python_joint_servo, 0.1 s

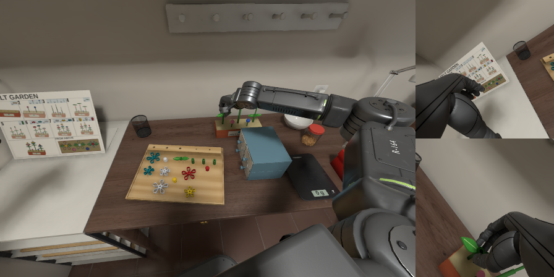R joints 89 63 -94 103 50 -50 54, 609 -289 196, 20 0 -98, 98 3 20, 10, tips 13 27 105, 20 49 105, 5 50 106, -8 34 53, -17 34 48. L joints 155 77 -133 119 88 -74 40, 459 336 353, 0 0 -100, -100 0 0, 81, tips 13 10 103, 18 -89 104, 3 -90 105, -11 -90 102, -24 -88 86. Torso joints 672. Base. Head -21 46. Camera 128 -29 594, 65 -25 -72, -35 -93 0
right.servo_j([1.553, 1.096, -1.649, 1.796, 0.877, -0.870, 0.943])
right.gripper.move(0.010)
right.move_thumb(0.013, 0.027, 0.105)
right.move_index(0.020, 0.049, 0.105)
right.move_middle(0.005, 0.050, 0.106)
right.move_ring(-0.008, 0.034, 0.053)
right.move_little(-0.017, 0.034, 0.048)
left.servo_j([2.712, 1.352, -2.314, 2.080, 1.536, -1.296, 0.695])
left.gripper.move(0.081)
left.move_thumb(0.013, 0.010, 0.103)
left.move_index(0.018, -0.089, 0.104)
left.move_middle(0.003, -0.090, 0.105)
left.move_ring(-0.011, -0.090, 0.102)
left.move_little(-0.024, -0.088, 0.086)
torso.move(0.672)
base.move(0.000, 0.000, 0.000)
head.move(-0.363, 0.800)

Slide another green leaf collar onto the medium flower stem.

right.servo_j([1.573, 1.010, -1.628, 1.676, 0.787, -0.987, 1.106])
right.gripper.move(0.000)
right.move_thumb(0.013, 0.031, 0.104)
right.move_index(0.020, 0.048, 0.105)
right.move_middle(0.005, 0.049, 0.105)
right.move_ring(-0.008, 0.034, 0.054)
right.move_little(-0.017, 0.034, 0.047)
